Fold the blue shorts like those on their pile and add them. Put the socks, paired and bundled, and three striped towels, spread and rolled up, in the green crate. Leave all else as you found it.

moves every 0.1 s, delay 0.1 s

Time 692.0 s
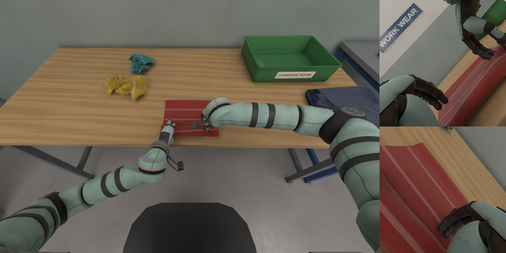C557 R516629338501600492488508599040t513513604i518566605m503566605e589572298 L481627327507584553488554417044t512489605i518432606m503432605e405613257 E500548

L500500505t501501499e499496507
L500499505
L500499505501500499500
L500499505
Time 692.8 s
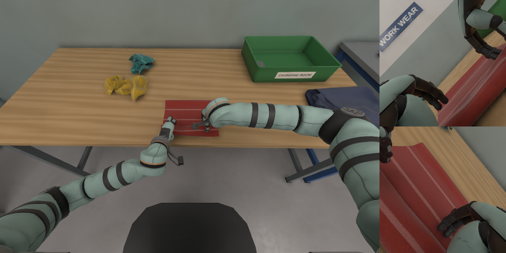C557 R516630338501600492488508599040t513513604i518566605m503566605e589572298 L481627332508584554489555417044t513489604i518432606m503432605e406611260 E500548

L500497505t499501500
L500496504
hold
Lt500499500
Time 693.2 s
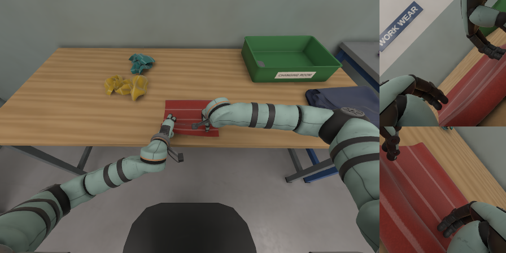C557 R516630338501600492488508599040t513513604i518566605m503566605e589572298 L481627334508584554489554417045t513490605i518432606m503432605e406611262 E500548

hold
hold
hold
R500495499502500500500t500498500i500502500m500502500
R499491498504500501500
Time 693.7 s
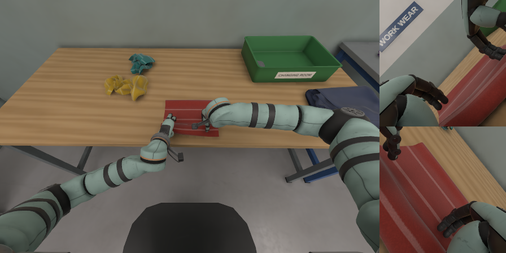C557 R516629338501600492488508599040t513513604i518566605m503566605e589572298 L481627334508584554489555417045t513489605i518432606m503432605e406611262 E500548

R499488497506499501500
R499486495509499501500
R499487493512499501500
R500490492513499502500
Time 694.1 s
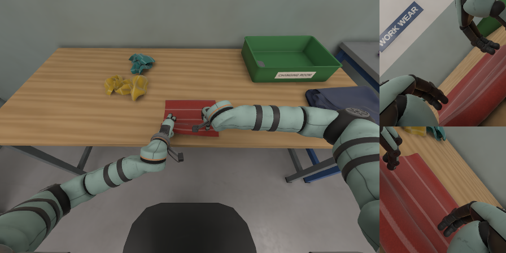C557 R515624337500600504487496599044t513512604i518568605m503568605e591572297 L481627334508584554489555417045t513489605i518432606m503432605e406611262 E500548

R501494489513500502500e506508494
R500498485514500502500e505511493
R500499483514500502500
R500499483513500502500
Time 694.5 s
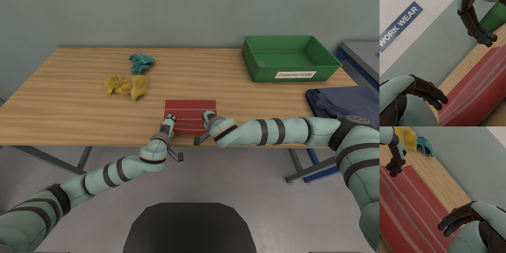C557 R515622334497598522487478597044t513511604i518568605m503568605e594575294 L481626334508584554489555417045t513489605i518432606m503432605e406611262 E500548

R500500486514500502500
R500502489514500502500
R500506492513500501500
R501511494512500501500e498512492
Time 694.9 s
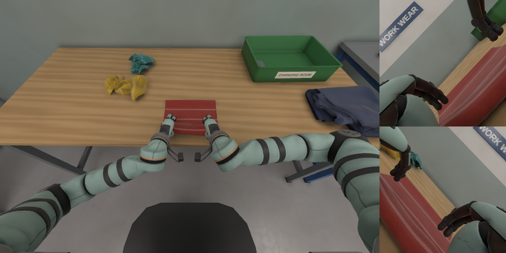C557 R515623328494590543488456589044t513511604i518568605m503568605e595583289 L481626334508584554489555417045t513489605i518432606m503432605e406611262 E500548

R501510496509500501500
R500507497505500501500
hold
R500500499501500500500
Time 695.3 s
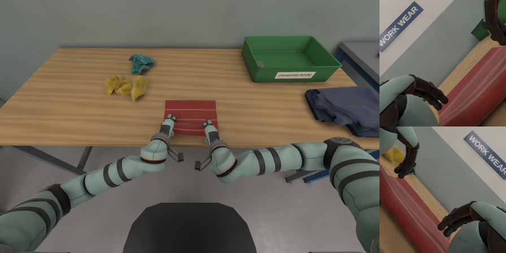C557 R515627327492584553488446583044t513511604i518568605m503568605e595588286 L481627335508584554489555417045t513489605i518432606m503432605e406611262 E500548

hold
hold
R500499502
R500499505
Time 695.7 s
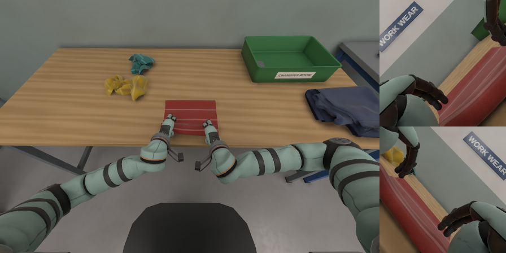C557 R515627327493584554488446583044t513511604i518568605m503568605e595588286 L481627335508584554489555417045t513489605i518432606m503432605e406611262 E500548

R500498506
R500498506
R500499506
R499499506
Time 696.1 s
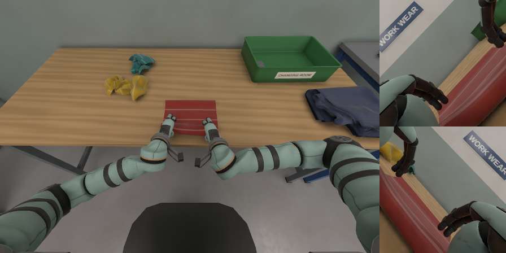C557 R515628331493584554488446583044t513511604i518568605m503568605e595587287 L481627335508584554489555417045t513489605i518432606m503432605e406611262 E500548

R500498506
R500497505
R500496505e499494505
R500496504e499494505
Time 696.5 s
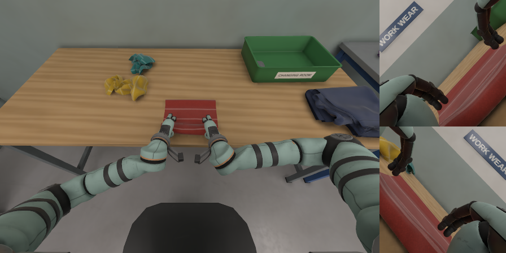C557 R515627333493584554488446583044t513511604i518568605m503568605e594586288 L481627335508584554489555417044t513489605i518432606m503432605e406611262 E500548

R500497502
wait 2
Rt500503500i500497500m500497500 Lt500497500i500503500m500503500
R500499498t500505500i500495500m500495500 L500500498t500495500i500505500m500505500
R500500497t500505500 L500500497t500495500i500505500m500505500
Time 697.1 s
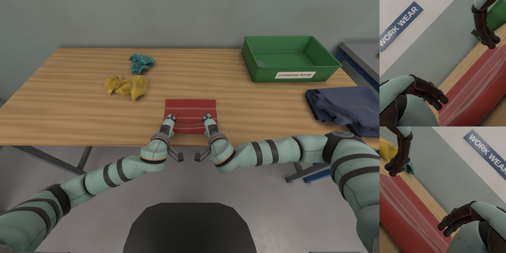C557 R515627334493584554488446583043t513512604i518567605m503567605e594584289 L481627334508584554489555417044t513489605i518433606m503432605e406611262 E500548

R500500497t500505500i500495500m500495500 L500500497t500495500i500506500m500505500
R500500497t500504500i500496500m500495500 L500500497t500496500i500506500m500505500
R500500497t500504500i500496500m500495500 Lt500496500i500506500m500505500
R501500497t500504500i500496500m500495500 L499500498t500496500i500506500m500505500
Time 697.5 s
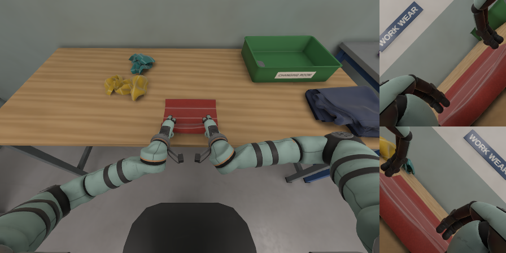C557 R515627334493584554488446583031t513517605i518561605m503561605e594585289 L481627334508584554489555417032t513483605i518440606m503439605e406611261 E500548

R501500498t500504500i500496500m500495500 L499500497t500495500i500506500m500505500
R500500498t500504500i500496500m500495500 L500500497t500495500i500506500m500505500
R500500497t500505500i500496500m500495500 L500500497t500495500i500507500m500505500
R500500497t500505500i500496500m500495500 Lt500495500i500507500m500505500
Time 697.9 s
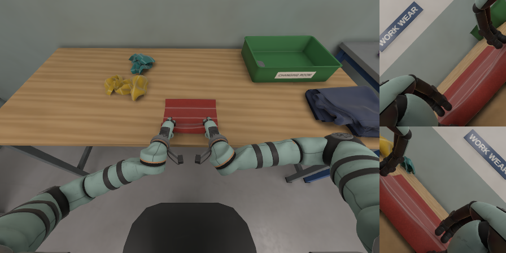C557 R516628333493584554488446583022t513521605i518557605m503555605e594585288 L481628333508584554489555417020t513479605i518447606m503445605e406611260 E500548

R500500498t500505500i500496500m500495500 L499500498t500495500i500507500m500505500
R500500498t500505500i500496500m500495500 L499500497t500494500i500507500m500505500
R501500497t500505500i500496500m500495500 L500500497t500494500i500507499m500505500
R501500497t500505500i500496500m500495500 L500500497t500494500i500507498m500505500
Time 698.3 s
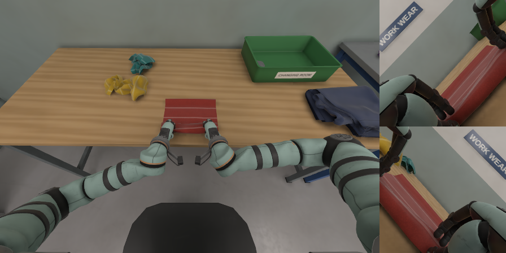C557 R516628332493584554488446583011t513527605i518552605m503549605e594586288 L480628332508584554489555417008t513473605i518454606m503451605e405611260 E500548

R500500497t500505500i500496500m500495500 Lt500494500m500505500
Rt500505500i500495500m500495500 L500499498t500493500m500506500
Rt500505500i500495500m500494500 Lt500492499m500506499
Rt500506500i500495500m500494500 Lt500496499i499501500m500507499
